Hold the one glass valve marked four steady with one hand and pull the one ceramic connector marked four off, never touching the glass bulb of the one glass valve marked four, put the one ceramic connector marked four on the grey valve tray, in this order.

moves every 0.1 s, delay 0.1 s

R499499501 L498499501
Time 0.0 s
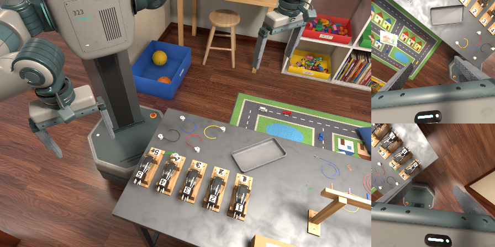C552 R434636343500600500410500457128e356602351 L575631424500600500410500457128e556550507

R499501501 L499501501
R499506501e501508500 L499506501e500508496
R498514501e501516500 L499513501e500516496
R498523500e501524500 L498521500e500523496
R498529500e500529500 L498527500e501526496
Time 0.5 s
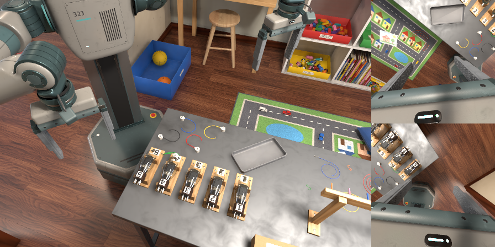C552 R434640343500600500410500457128e356606351 L575634424500600500410500457128e556555507

R499530500e500529500 L499529500e501527496
R499527501e501528500 L499527501e501527496
R499524501e501526500 L499524501e500526496
R499524501e501527500 L498525501e500526496
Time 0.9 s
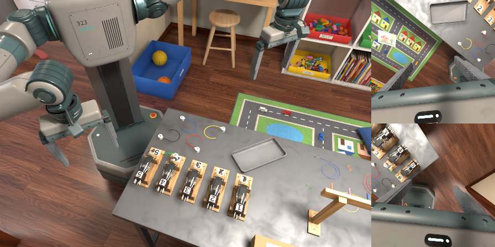C552 R434649343500600500410500457128e355614351 L575643424500600500410500457128e557562507

R499524501e501526500 L498524501e500526496
R499525500e501527500 L498525500e500526496
R499525500e501526500 L499524500e500526496
R498524501e501526500 L499524500e500526496
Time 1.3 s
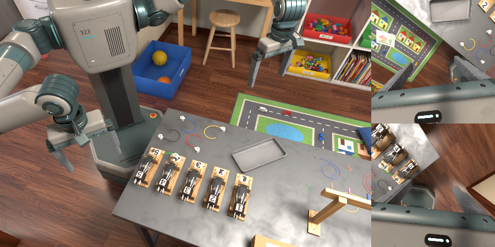C552 R434659343500600500410500457128e355625351 L575654424500600500410500457128e557573507

R498524501e501526500 L499523501e500526497
R499520501e502524500 L498520501e499524497
R499514500e503519500 L498513501e499520497
hold
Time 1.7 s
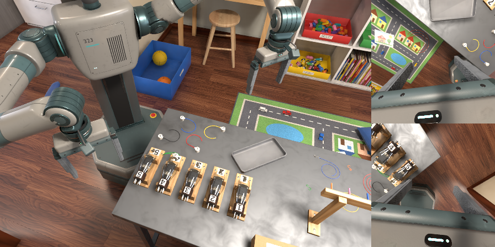C552 R434668343500600500410500457128e356633351 L575662424500600500410500457128e556582507

hold
R498500501 L499499501
hold
hold
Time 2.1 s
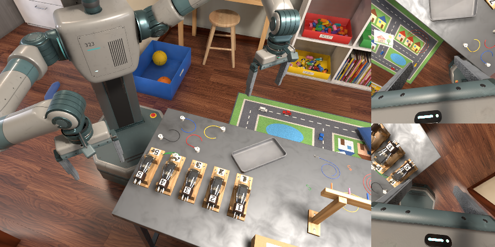C552 R434668343500600500410500457128e356634351 L575663424500600500410500457128e556583507

hold
R503501500500502500497
R508502500500504500500e507495500
R517503500500508500490e512487501
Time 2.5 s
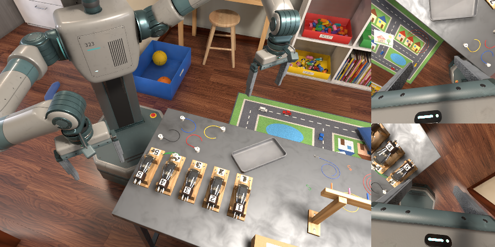C552 R434669343500600500409500458125e357634351 L575663424500600500410500457128e556582507

R525504499500512500479e517481502
R533507498500517500500e526479503
R539507497499520499488e531476504
R542509496499521499500e535474506
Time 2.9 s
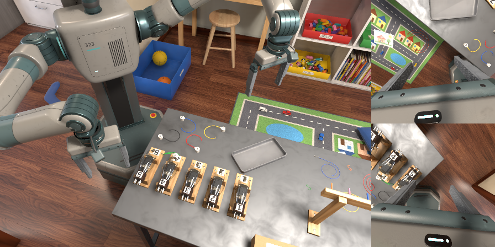C552 R442671342499600501405499470104e362628351 L575663424500600500410500457128e556583507

R543509496499521499488e537478508
R544509496500522499500
R544508496500522499487
R544509496499522499500
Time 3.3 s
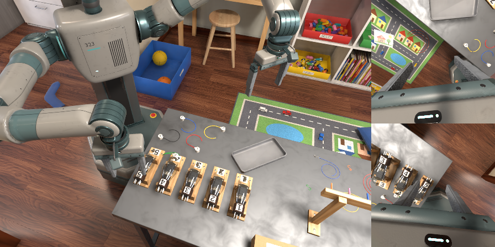C552 R460675341499600501400499499068e379621355 L575663424500600500410500457128e556583507

R543509497499521499492
R539509497499519499500
R533507498499516499497
R524505498499512499500
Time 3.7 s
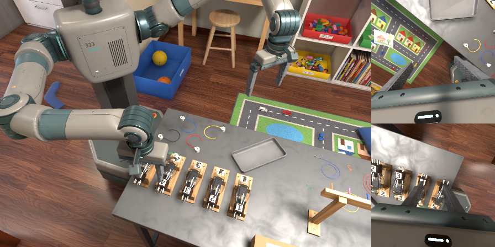C552 R473677339499600501402499522059e391621358 L575663424500600500410500457128e556583507

R516503499499508499500
R508501500
hold
R499499501500501500500
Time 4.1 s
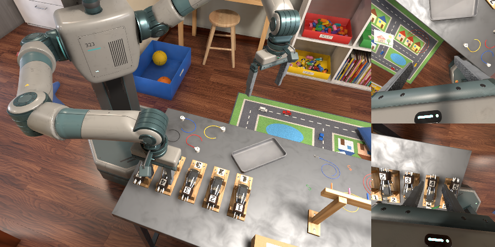C552 R481679339500600500406500534056e399622361 L575663424500600500410500457128e556583507

hold
hold
R499503500 L495500499499499501500
R499507500 L491500496497498502492
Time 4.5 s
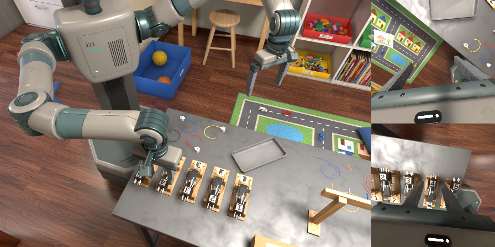C552 R481679339500600500406500534056e399622361 L575663424500600500410500457128e556583507

R499515500500499499500 L482501493494496505500
R499521500500499499496 L475502489492495507485
R499525500 L467503486489493510500
R499523500 L462503482487491512492
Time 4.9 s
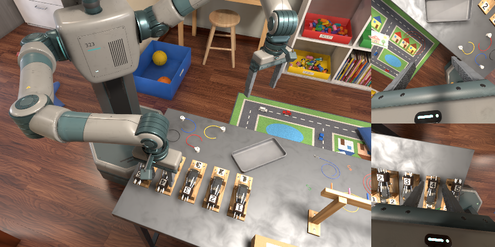C552 R481685339500600500406500533052e398626360 L569664421494600493412491453112e558585510

R499518501 L459503481486490513500
R499512501 L458503481485490513491
L458503481485491513500
R498502500500500500474 L458503481485491514492
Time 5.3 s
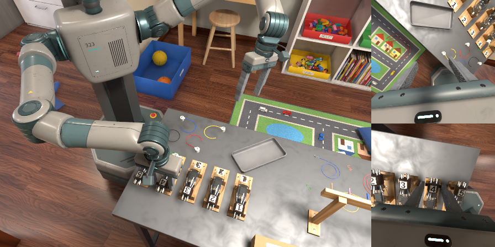C552 R481691339500600500406500533052e398629359 L555666414481595475421470446095e560590517

L459502480485491514500
R499499500 L459502480485490514491
R499495501 L459502480485490513500
R499490501 L459502481485490513492
